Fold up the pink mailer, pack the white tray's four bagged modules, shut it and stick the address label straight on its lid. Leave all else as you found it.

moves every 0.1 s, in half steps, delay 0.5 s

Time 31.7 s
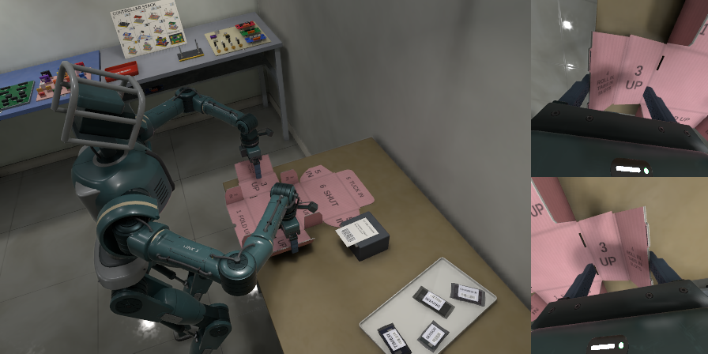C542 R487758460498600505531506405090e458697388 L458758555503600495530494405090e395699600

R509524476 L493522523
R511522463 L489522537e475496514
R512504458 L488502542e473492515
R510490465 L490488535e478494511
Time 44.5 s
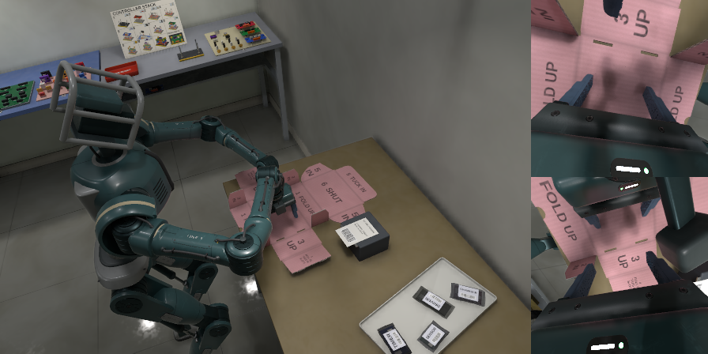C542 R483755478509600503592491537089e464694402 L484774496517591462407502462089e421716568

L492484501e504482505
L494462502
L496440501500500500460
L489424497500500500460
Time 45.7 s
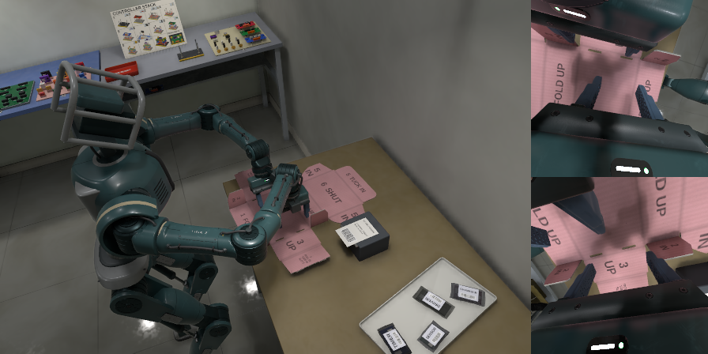C542 R491760481500600500593500537089e465697411 L474753493515591462407500463056e421706572

hold
hold
hold
R498500501
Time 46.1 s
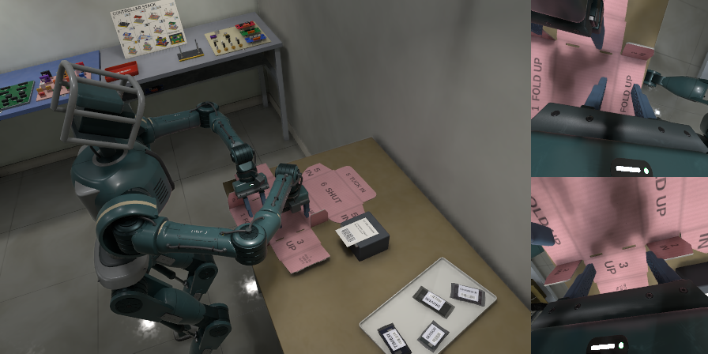C542 R491760481500600500593500537089e465697411 L464753489515591462407500463044e420705575

R497500499
R497500499
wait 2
R478474484499500498500 L530508509500500500540
R452452467501500496500 L562516518500500500540
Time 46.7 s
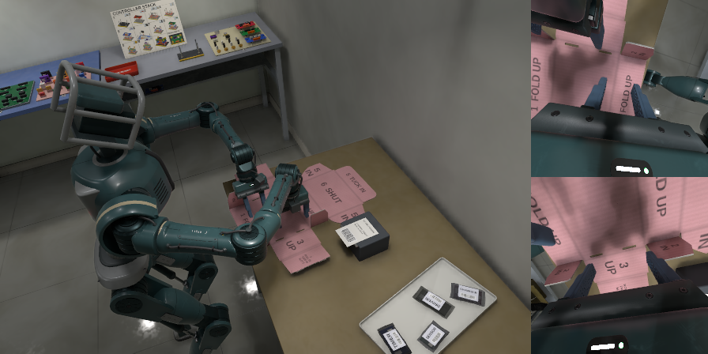C542 R491760481500600500593500537089e465697411 L464753489515591462407500463044e420705575

R428458458503500495500e484472431 L580520521500498500540
R411482457503498495500 L582528520499498498535
R400494456503498495500 L565548519
R403504460503500495500 L540564513e505524477
R430540472501500496500 L518566505500498500500
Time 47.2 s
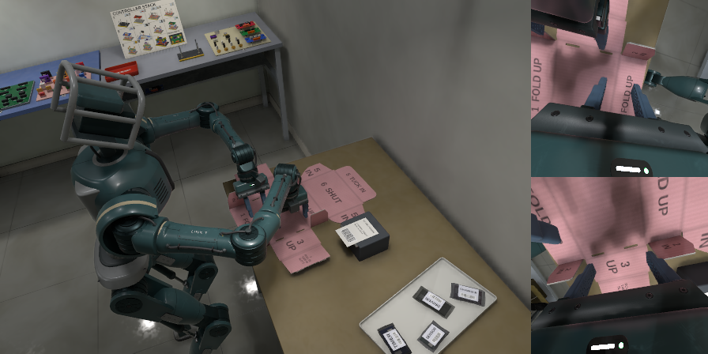C542 R489758480500600500593500537089e465696409 L466753490515591462407500463046e420705574

R464576486501498497500 L507560502
R488582495501498497500 L502556499
R499566498 L500548500
R502538499501500497500 L498532501
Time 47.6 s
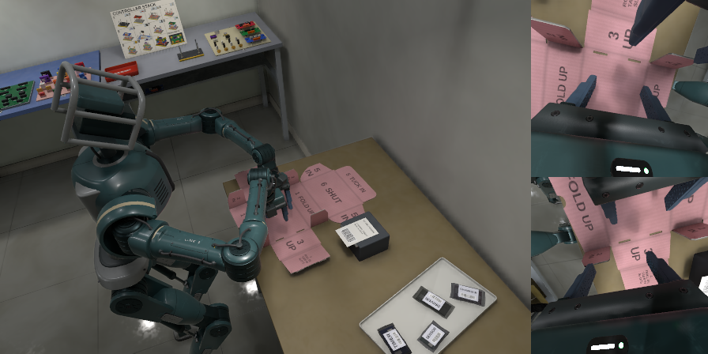C542 R471752471505600502592494538089e461693395 L482761495516591462408500462082e422709569

hold
R503502501
hold
hold
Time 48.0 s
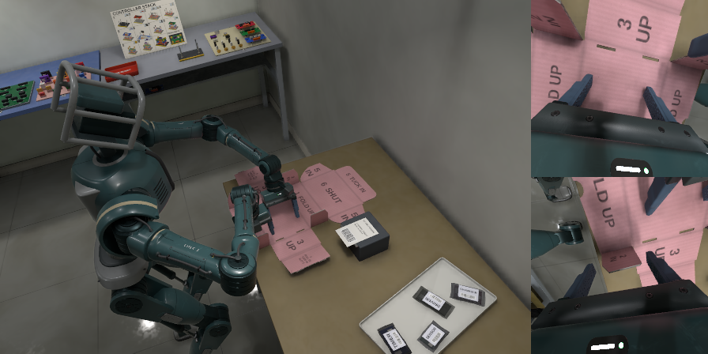C542 R461764467509600503592491539089e459698391 L485774495516591462408500461090e422714566

hold
R504500501
R506502500
R506502500
hold
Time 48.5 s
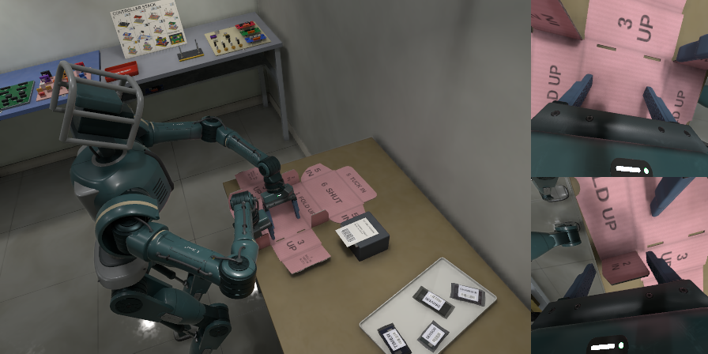C542 R461769467510599504592489539089e459701391 L485774495518591462408501461090e422715566

hold
R516502505
R526500510
R526494510
R521488508
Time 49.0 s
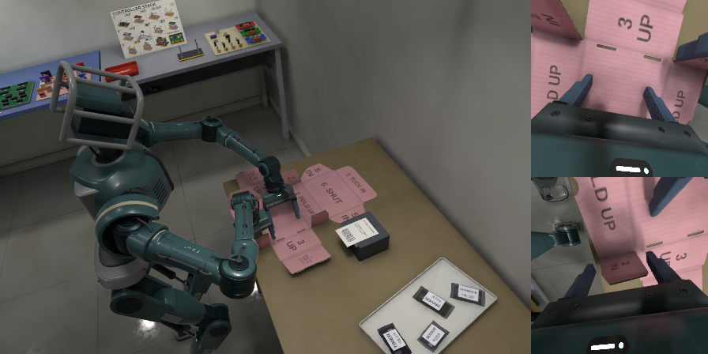C542 R462769467510599504592489539089e459701391 L485774495518591462408501461090e422715566

R523480507
R524476509
R529474512
R531474511
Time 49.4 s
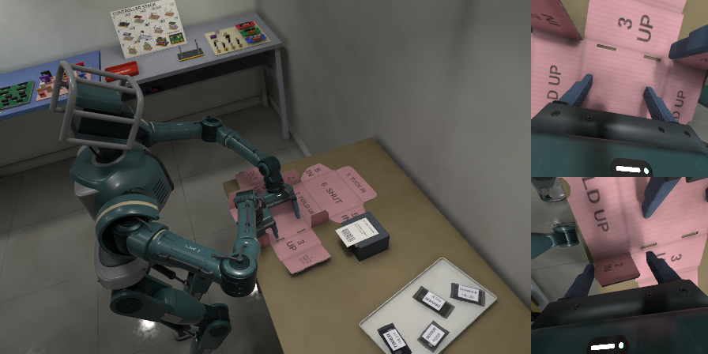C542 R464769468509599504592490539090e459701392 L485774495518591462408501461090e422715566

R524484509
R514496506
hold
hold
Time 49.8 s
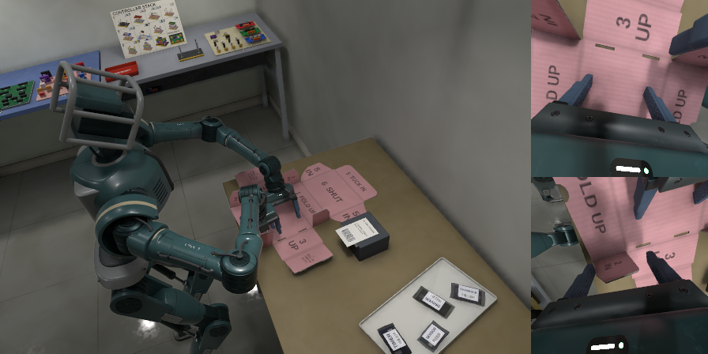C542 R467764469508600503592491539091e460699393 L486774495518591462408501460090e422715566

R521494506501496497500 L489532497
R532486509501492497500e504484505 L487534498
R542482512
R545484515503498495500
R548486518
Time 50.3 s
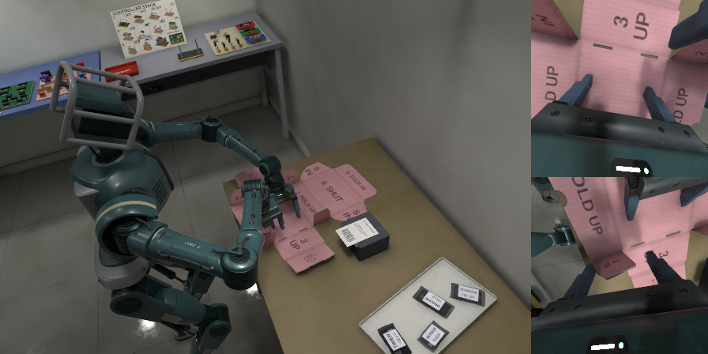C542 R470761470508600503592491539091e461697394 L486774496518591462408502460090e422715566

R546492519
R531498511
R516502503
hold
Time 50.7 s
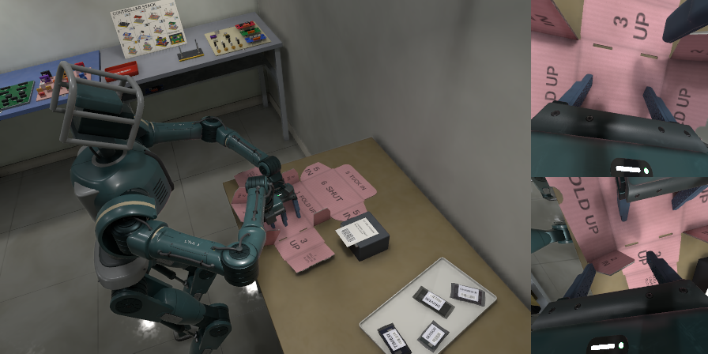C542 R474758471508600503590492542090e461695396 L486774496518591462408502460090e422715566

hold
R519502508 L494526500
R534500514 L499520503
R543504518500500500500 L499518503
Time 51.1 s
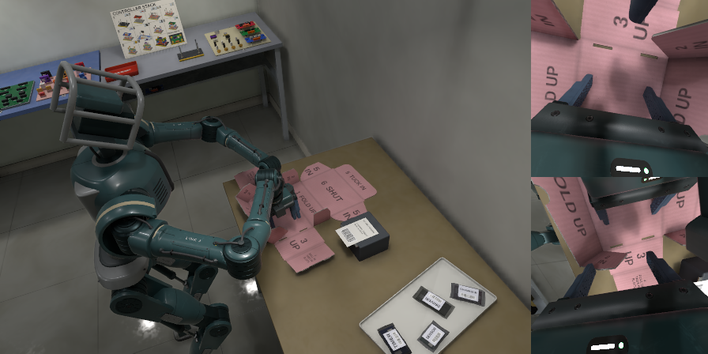C542 R481755475508600503590491542090e463694399 L486774496518591462408502460090e422715566

R546510519499500503500
R547518521495500510500
R544524520494500514500
R530526514495500510500
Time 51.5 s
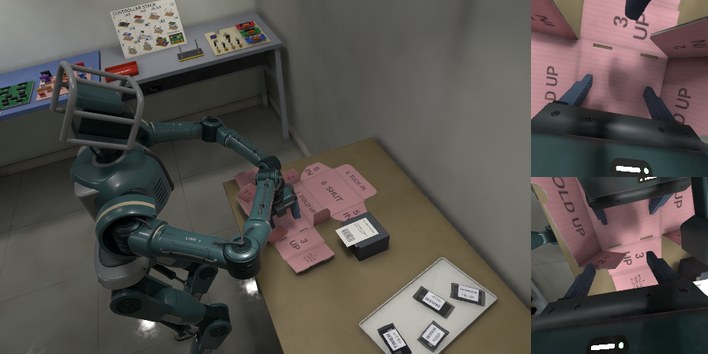C542 R482755475509600504590490542090e463694400 L486774496518591462408501461090e422715566

R517520507499500503500 L499512503
L499474503
R504510501 L497430503501500504460e506460513
L491400497500500500460e506444519
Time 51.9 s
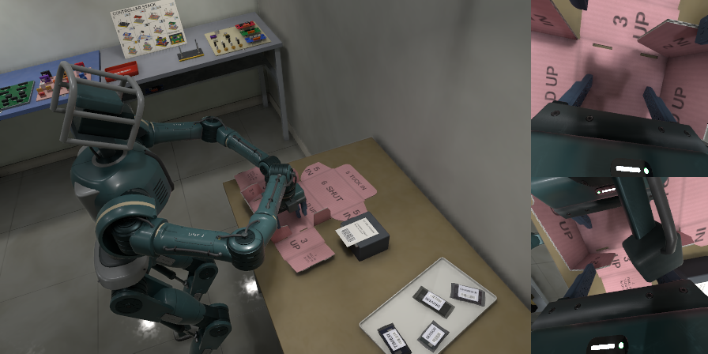C542 R491756479505600502590495542090e465695407 L486774496517591462408501461090e422715565

L477406488500500500460
L457432470491496499462
L439460452484492495500
L441490445
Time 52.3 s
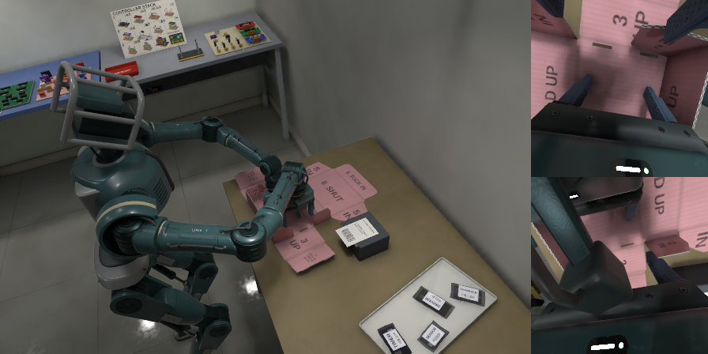C542 R495759481499600499591501542089e466697413 L486772496516591463408501461090e422714566

L454506448
L475510466
hold
hold
